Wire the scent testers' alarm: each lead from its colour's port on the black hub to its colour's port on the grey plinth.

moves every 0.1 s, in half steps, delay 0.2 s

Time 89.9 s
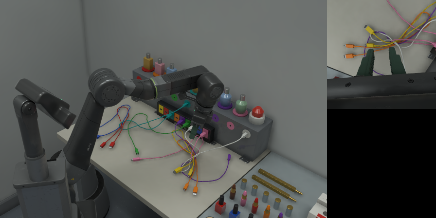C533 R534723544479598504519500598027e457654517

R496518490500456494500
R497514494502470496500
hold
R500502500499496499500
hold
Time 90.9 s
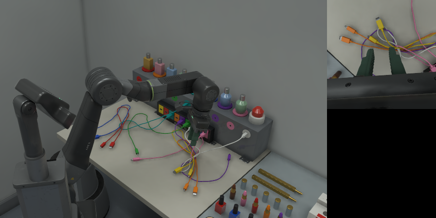C533 R533728540483599497479500598027e455653517

R468580492498512516500
R464592490500508511500
R466592493
R472576496
R479558498500500500500
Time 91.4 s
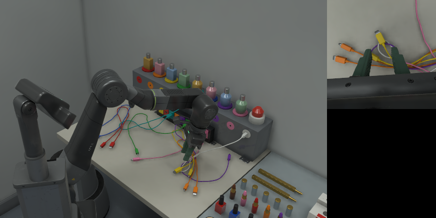C533 R526747538472596497487500599036e459656519

R484542498
R487532498
R490524498
R493516498
R497508500
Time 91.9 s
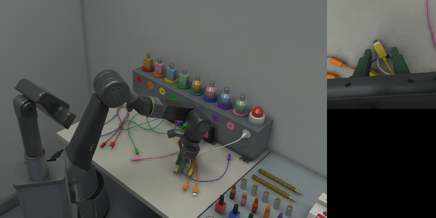C533 R522760538471596497487500599036e461657520

hold
hold
R497498500500500500464
hold
hold
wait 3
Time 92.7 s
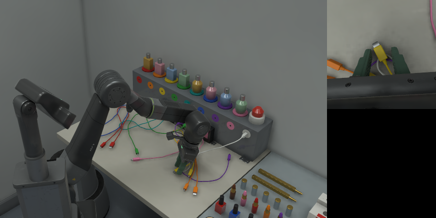C533 R521762538471596497487500599036e461657520

hold
hold
R501480501
R503454503
R501418516
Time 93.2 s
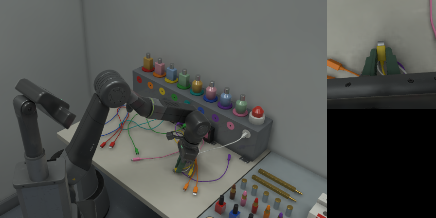C533 R521762538471596497487500599015e461657520

R495394530500504500500
R484390548499516501500
R475404559500532503500
R471426566501548504500
R468444565501558504500
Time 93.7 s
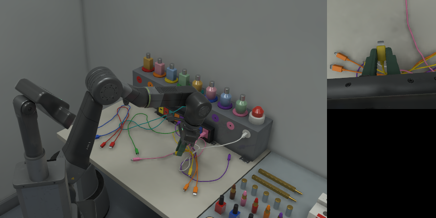C533 R521741544471596498492500600015e454653519

R467460564503562506500
R467470561503562506500
R468478560503562506500
R468482560504562504500
R468488560504562504500
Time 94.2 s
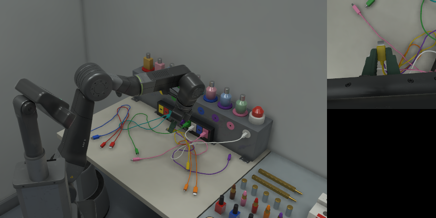C533 R513727561470594514542500591015e446650518

R470492558504564504500
R470496558506564503500
R470498558504562502500
R471502560504562502500
R472506561504562502500
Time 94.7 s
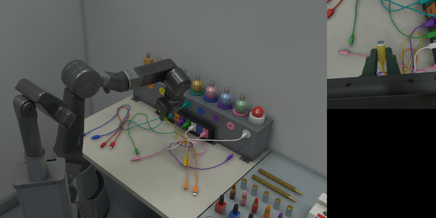C533 R505724577480593532585500553015e436646516

R471510560506562500500
R472514561506562500500
R474518563507564499500
R475522564507564499500
R477528566507562499500
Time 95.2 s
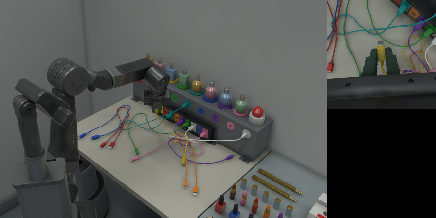C533 R498727593501591541600500499015e427644515

R479536569504562499500
R485550574504562499500
R489560579506558497500
R499572575504538499500
R509574563503516500500
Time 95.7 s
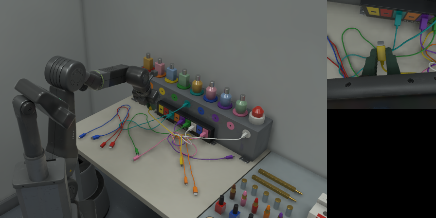C533 R493736611526589538583499445015e425646524

R514560542
R511536520
R505514506
hold
hold
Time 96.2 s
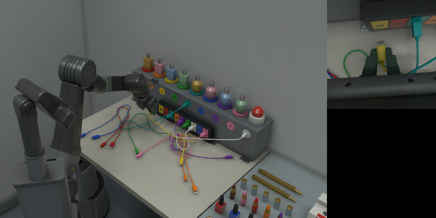C533 R495752626532588534573500431015e430653541

hold
hold
hold
R499498496
hold
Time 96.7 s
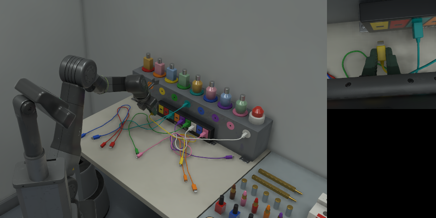C533 R495753626532588534573500431015e430653542

hold
hold
R505498506
R514498515
R516500518
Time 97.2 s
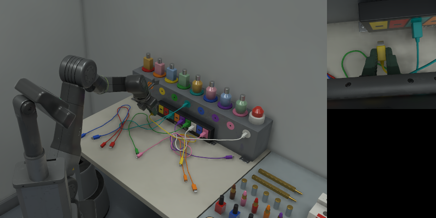C533 R495753626532588534573500431015e430653542

R515498516501500499500
R512496513
R508496512
R507498510
R510498510
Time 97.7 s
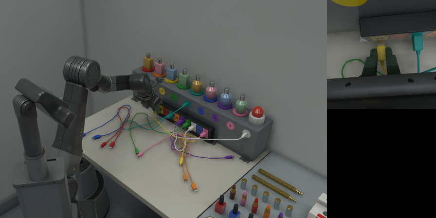C533 R499753630533588534573500431015e432656545

R512496510
R514496515
R514496515
hold
R503496503
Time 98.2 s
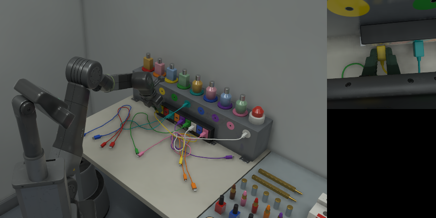C533 R501753632532589533573500431015e434657548

R497496497
hold
R497496497
R497496497
hold
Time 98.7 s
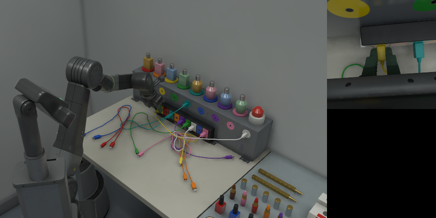C533 R501753633532588534573500432015e434657547

R497496497500500500512
hold
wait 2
R497496497
R492482491
R485460481500502500500
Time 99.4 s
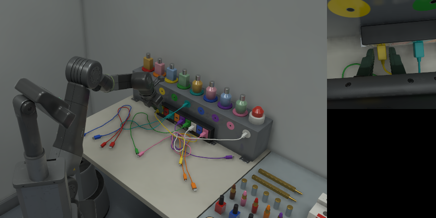C533 R501753632532588534573500432027e434657547

R473426468500508500500
R466402455500516500500
R475404441497534503500
R491424432497552506500
R505444427496562507500
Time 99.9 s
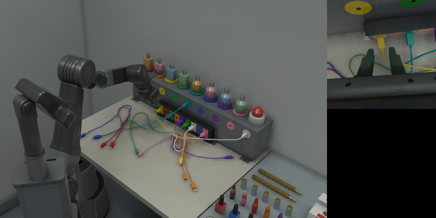C533 R496739627534588533569500427027e428651538

R514458421496564507500
R523468419497564508500
R527474417498564507500
R530478418498562507500
R530484418498562507500
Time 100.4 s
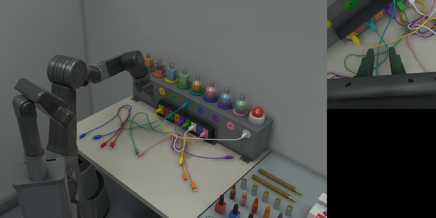C533 R498725607540591510522501403027e424647528

R532488418501564507500
R535490418501564507500
R537494416501562507500
R535496418504562507500
R537498419505562506500
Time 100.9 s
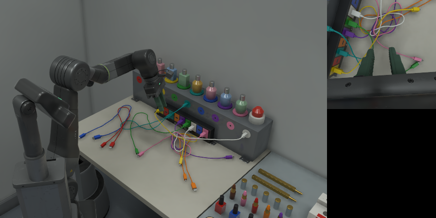C533 R507720586533594488465501406027e428646525

R537500419504562504500
R537504422504562504500
R536504425504562504500
R536506425507562504500
R536508428507562502500
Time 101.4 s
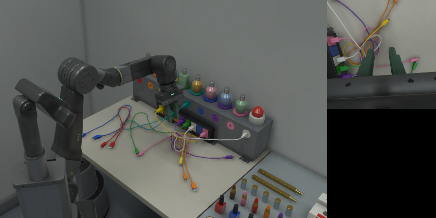C533 R517721564517596478419501441027e435647523

R533512430507562502500
R533514436507562502500
R530516442507562499500
R524520453507560499500
R514518471504546499500
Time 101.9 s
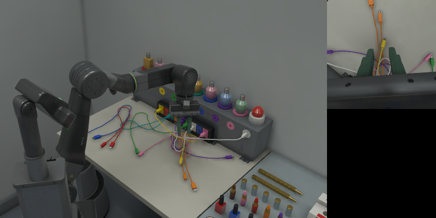C533 R527724546501598479400500495027e444649519

R506514486503530500500
R500508497501516499500
hold
R499498499
hold
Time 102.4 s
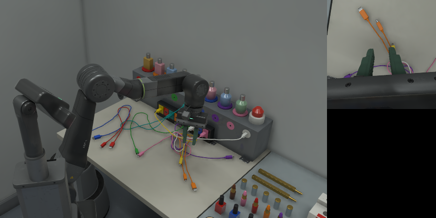C533 R531728539495599484405500532027e449650518

R499500499499498501500
R499504496494488503500
R500510492489478502500
R502522482481464504500
R504536472474454502500
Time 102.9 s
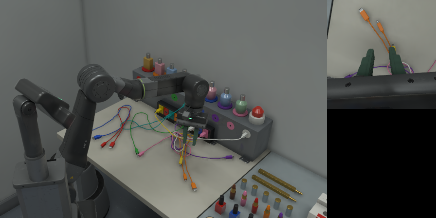C533 R531728538495598482404500529027e449651518

R507554461473450501500
R509568451475452499500
R512582442480466499500
R510588441487480498500
R509580451
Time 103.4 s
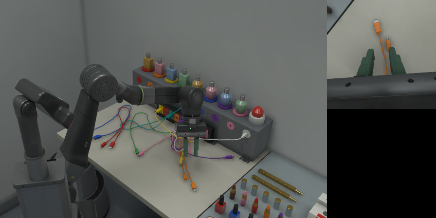C533 R533740530504592462401500490027e451652521

R505562465
R504544475
R501532483
R500522489
R500514494500500500473
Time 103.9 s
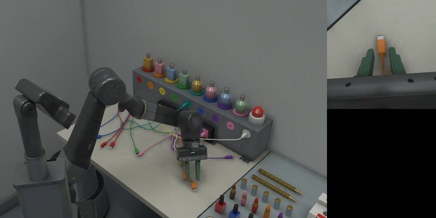C533 R536759518508590457402500481027e457655521

R499508496
hold
hold
hold
hold
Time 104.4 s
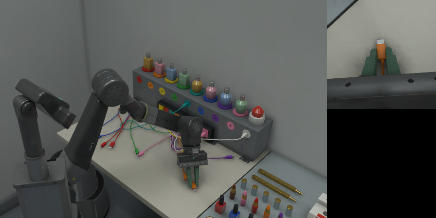C533 R536763516508590457402500481015e459656521

hold
hold
R497500503
hold
R499500501
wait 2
R497480506
R495456513
R489422529
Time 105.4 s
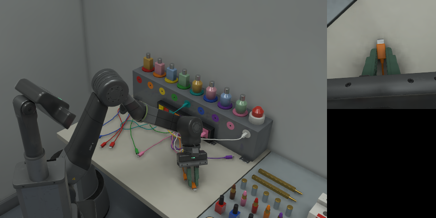C533 R536763517508590457402500481015e459656521

R483400543501498499500
R474394560500488500500
R468402571500474500500
R466420578500456500500
R466438578500444500500
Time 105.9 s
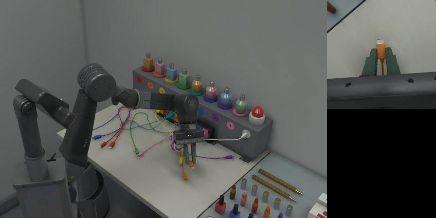C533 R532740528511590458403500475015e449651520

R466454575500440500500
R466464572500438500500
R468474568500438500500
R471482568500438500500
R472490567500438500500
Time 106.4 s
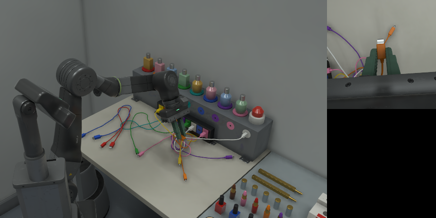C533 R523726548531590469429500430015e434646518

R474494566500438500500
R475498564500438500500
R475502564501438499500
R475506564503438500500
R477510566501438501500
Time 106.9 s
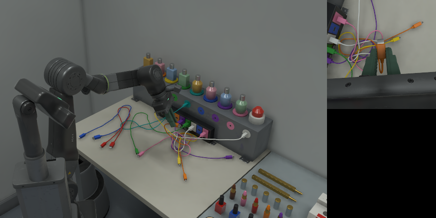C533 R516725566543590490479499402015e426644515

R479516566500438500500
R479522569500438500500
R482528572500436500500
R486536573500436500500
R492552576500438500500
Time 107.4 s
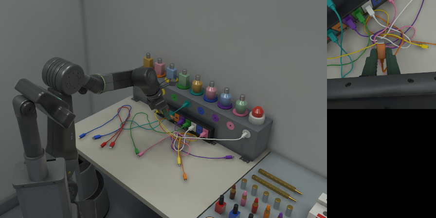C533 R511729584541590515535500406015e424643515

R496566581500444500500
R506578574501464499500
R512578560501484499500
R513560537
R511536520
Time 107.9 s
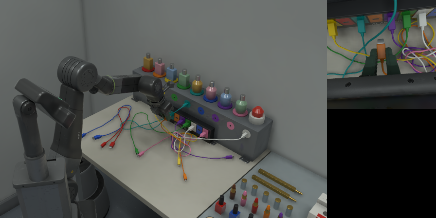C533 R511746604531590532572499431015e432648528

R505514506
R500504500
hold
hold
hold
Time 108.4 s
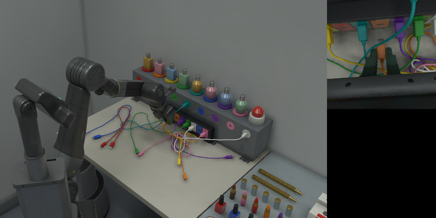C533 R513753608531590532573499432015e437652535

hold
R500498497
hold
hold
hold
R507498504
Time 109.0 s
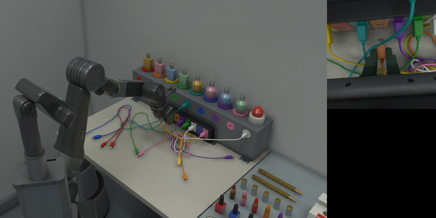C533 R513753608531590532573499432015e437652535

R515498513
R518498519
R515498516
R512498513
R510498510
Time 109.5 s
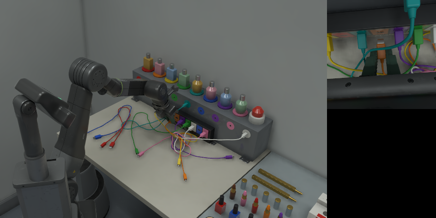C533 R516753611531590532573499432015e439654537

R510496510
R510498510
R512498513
R516498518
R515498516
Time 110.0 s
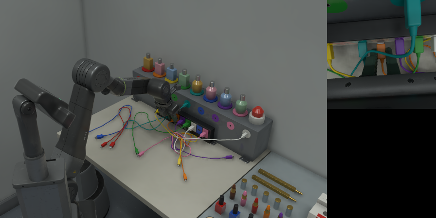C533 R519753614530590531573499432015e441656540

hold
R504498504
R500498500
R499498499
hold
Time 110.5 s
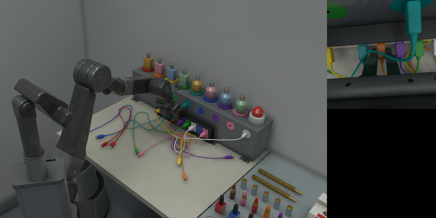C533 R519753614530590531573500432015e442657541

hold
R500496500501500499512
hold
hold
hold
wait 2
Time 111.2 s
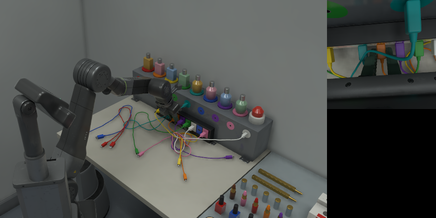C533 R520753615530590532573500432026e442656541

R493490496
R488472490
R480444478500498500500
R469414466500492500500
R463406463499476501500
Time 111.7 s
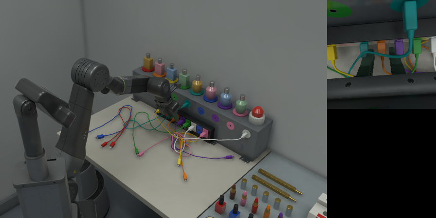C533 R518749613531590532573500432027e441655539

R460418466497456503500
R459440470496444504500
R457454475494438503500
R455464479494438503500
R455470479494438503500
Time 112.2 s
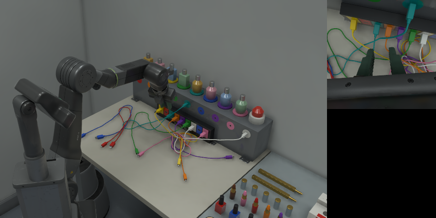C533 R508729605517591538592500460027e432647525

R455476479494438500500
R454480480494438500500
R455484482494438500500
R457486483494438500500
R457488483494438497500
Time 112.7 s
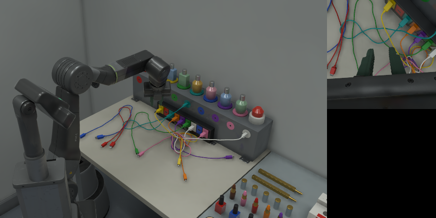C533 R496722600494593537599500516027e430645520

R455490484494438497500
R455492484494438497500
R455496484494440497500
R455498484497440497500
R455498484497438497500
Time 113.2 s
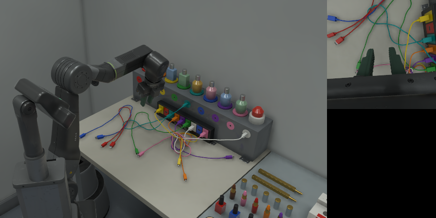C533 R485720596479595524574499567027e430645520

R457500486496438496500
R459500486497438494500
R459502486499438496500
R459502486499440496500
R458504487500440494500
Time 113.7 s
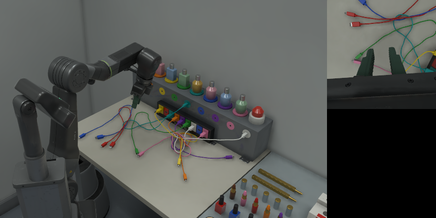C533 R474720592474596508526499596027e427645521

R459506486500438494500
R461508487500438494500
R465508489500440494500
R465510489502440496500
R466512490503438494500
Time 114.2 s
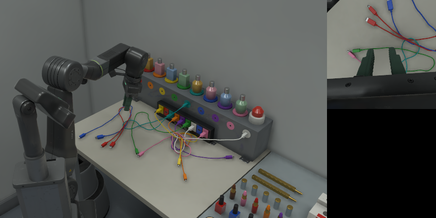C533 R464722589478597493470500596027e423644521

R469516490503438494500
R475518491504438496500
R482518495503448497500
R489512497503462497500
R494508497501478499500
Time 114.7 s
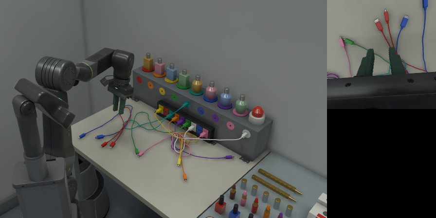C533 R457726587489598486424500565027e418643518

hold
hold
hold
R497518494497500503500
R492540488494500505500
